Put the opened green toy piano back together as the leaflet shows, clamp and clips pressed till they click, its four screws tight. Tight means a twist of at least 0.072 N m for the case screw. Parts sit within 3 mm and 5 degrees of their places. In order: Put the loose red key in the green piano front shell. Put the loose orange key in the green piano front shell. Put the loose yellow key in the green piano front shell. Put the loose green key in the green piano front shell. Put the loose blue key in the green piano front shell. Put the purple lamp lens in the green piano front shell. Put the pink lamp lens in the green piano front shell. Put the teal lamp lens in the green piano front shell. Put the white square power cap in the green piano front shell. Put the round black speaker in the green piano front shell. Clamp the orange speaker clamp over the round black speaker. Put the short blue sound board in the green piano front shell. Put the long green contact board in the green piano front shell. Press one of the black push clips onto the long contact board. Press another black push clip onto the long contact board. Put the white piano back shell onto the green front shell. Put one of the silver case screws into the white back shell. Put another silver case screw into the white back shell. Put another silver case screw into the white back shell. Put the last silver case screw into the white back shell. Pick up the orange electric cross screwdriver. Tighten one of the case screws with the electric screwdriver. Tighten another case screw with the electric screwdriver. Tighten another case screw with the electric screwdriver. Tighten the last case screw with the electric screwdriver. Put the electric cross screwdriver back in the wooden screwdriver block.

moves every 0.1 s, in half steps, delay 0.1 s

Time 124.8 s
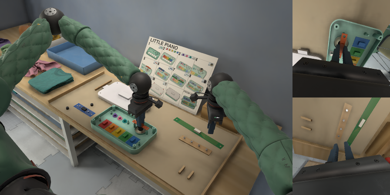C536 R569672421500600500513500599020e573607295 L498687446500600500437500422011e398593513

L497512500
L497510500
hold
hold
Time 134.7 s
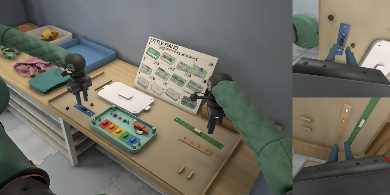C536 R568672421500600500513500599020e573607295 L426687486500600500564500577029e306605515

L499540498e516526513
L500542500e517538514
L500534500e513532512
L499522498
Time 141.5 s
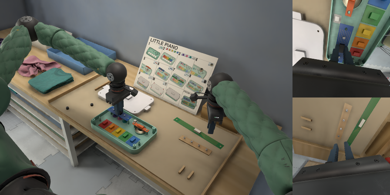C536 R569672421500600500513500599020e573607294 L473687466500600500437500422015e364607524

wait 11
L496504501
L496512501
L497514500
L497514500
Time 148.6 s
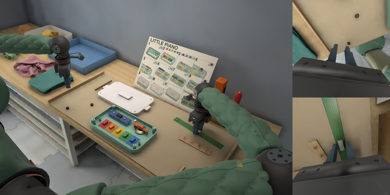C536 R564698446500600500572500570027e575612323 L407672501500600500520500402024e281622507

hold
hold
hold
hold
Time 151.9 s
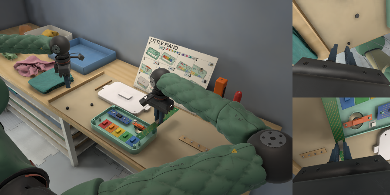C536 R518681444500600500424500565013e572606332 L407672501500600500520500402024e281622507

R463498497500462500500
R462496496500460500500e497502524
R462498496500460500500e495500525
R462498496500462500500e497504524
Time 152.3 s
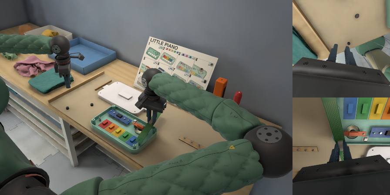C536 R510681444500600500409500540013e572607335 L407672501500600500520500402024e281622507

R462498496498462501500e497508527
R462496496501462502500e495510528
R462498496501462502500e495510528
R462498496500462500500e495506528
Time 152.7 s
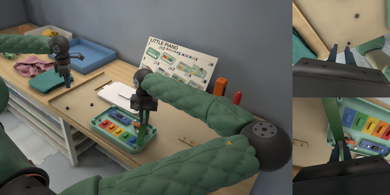C536 R502681444500600500401500513013e571607339 L407672501500600500520500402024e281622507

R462498496500460500500e494504529
R463496497500462500500
R463496497500462500500
R462498496500462500500
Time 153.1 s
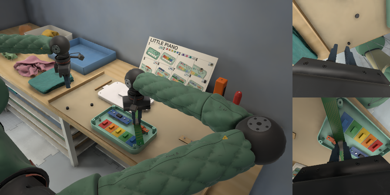C536 R493681444500600500401500483013e570607344 L407672501500600500520500402024e281622507

R462498496500462500500
R462498496501460502500
R463498497501462502500e492504528
R462498496500462500500
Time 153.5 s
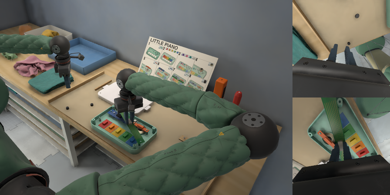C536 R485682443500600500410500455013e568608350 L407672501500600500520500402024e282622507

R462496496500460500500
R462498496500462500500
R466504495500466500500
R470512496500470500500
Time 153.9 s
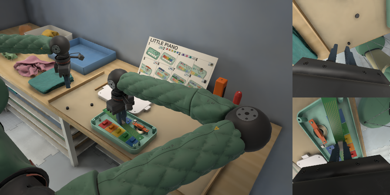C536 R477682443500600500427500432013e566608355 L407672501500600500520500402024e282622507

R479520497501478502500
R490522498501490502500
R497514497500496500500
hold
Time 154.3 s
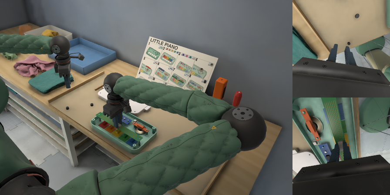C536 R473686443499600500436500423013e566611359 L407672501500600500520500402024e282622507

hold
hold
hold
R500498497
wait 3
R500504497e497504508
R500512497e497504508
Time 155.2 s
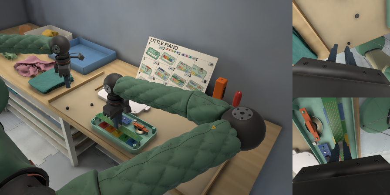C536 R473686443500600500437500423013e566612360 L407672501500600500520500402024e282622507

R500516497502500499500e496512511
R499516498e499512508
R500514500e499514508
R500512497
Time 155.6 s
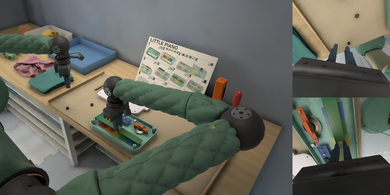C536 R473690443500600500437500423013e566612360 L407672501500600500520500402024e282622507

R500506497
hold
hold
R500498497500500500510
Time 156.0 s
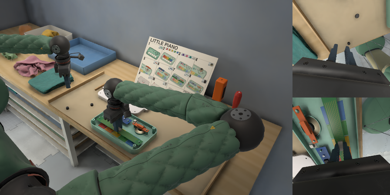C536 R474692443500600500437501423013e566613361 L407672501500600500520500402024e282622507

R500498497500500500509
hold
hold
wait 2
R500482497 L497496481500494500500
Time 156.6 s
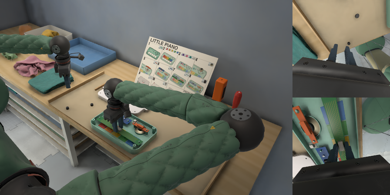C536 R474692443500600500437500423022e566614361 L407672501500600500520500402024e282622507

R503464497 L493500464500488500503
R513444494 L485512446500482500500
R529436491 L485528439500478500500
R558448482e515484444 L491546455500484500500
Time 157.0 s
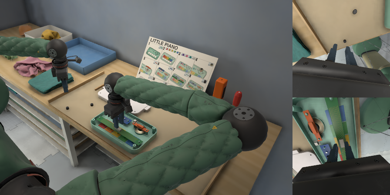C536 R476683442500600500437501423022e566610358 L405674492500600500530500405027e280623506

R584468475e522496425 L497558479
R598482473e524510418 L499550493500498500500
R601488473e523516417 L499534496
R603488472e519518421 L499516498
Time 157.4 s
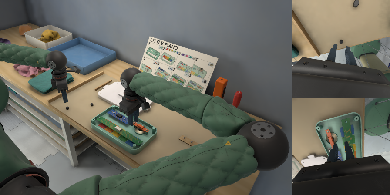C536 R494677438500600500437500423022e571608342 L404685488500600500535500406027e280626506

R601490471e517516419
R601490471e513516426
R606490469e510518428
R607490471e506516434
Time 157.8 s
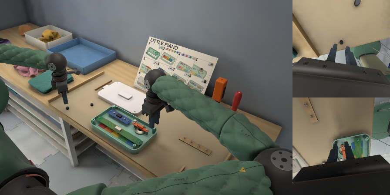C536 R516675432500600500437500423022e574611323 L404687488500600500535500406027e279627506

R603492472e504516441
R603490472e503516445
R604488471e501514446
R601490471e499512456
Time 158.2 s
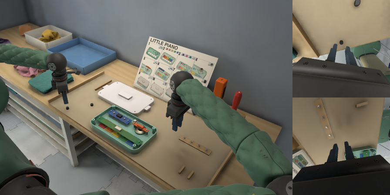C536 R539674426500600500437500423022e576614307 L404687488500600500535500406027e279627506

R601490471e499514459
R594490474500500500500e499514469
R583490476e499510477
R559494483e500506487
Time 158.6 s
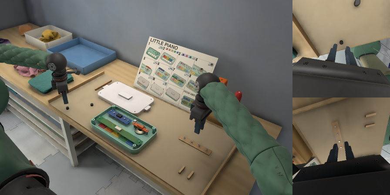C536 R560672421499600500437500422022e575617296 L404687488500600500535500406027e279627506

R536496490
R516496494
R505496496
hold
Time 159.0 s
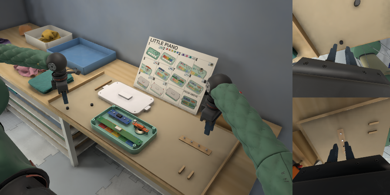C536 R567672419500600500437500423022e575618293 L404687488500600500535500406027e279627506

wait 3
R497498500
hold
hold
R499498498
hold
hold
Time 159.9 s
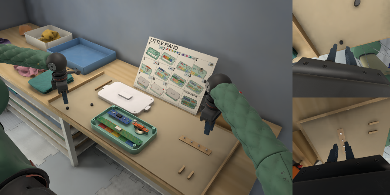C536 R566672419500600500437500423022e575618293 L404687488500600500535500406027e279627506

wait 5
L500512497
L500528497
L500538497e509500508
L499540498
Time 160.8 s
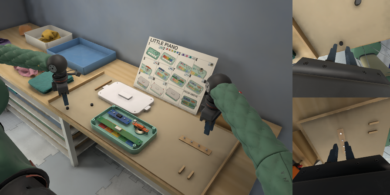C536 R567672419500600500437500423022e575618293 L404690488500600500535500406027e280628506

L499532498
L499520498
L500508497
L500502497
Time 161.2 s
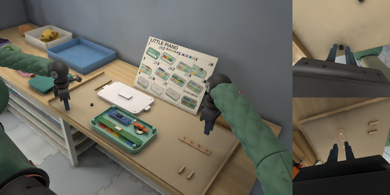C536 R566672419500600500437500423022e575617293 L404697488500600500535500406027e280629507

hold
L499496498500500500473
hold
hold
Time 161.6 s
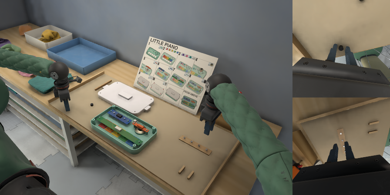C536 R566672419500600500437500423022e575617293 L404698488500600500535500406023e280629507

hold
hold
hold
L499482498
L500464497
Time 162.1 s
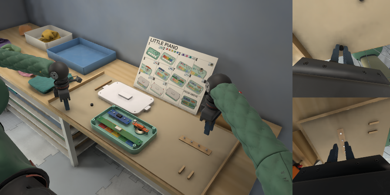C536 R567672419500600500437500423022e575617293 L404698488500600500535500406014e280629507

L505442496
L511430491
L533438480e549456523
L558454466
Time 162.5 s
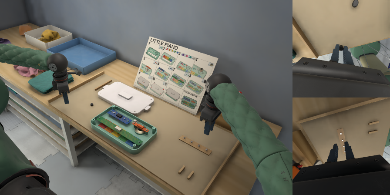C536 R566672419500600500437500423022e575617293 L406686487500600500535500406014e281626507

L580472455
L587490448
L592496444e636448544
L592498444
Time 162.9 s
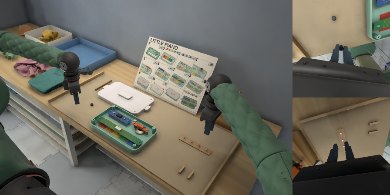C536 R567672419500600500437500423022e575618293 L424681478500600500535500406014e301615516

L592496444
L590500446e634468524
L580506452e622476516
L561512463e596488510
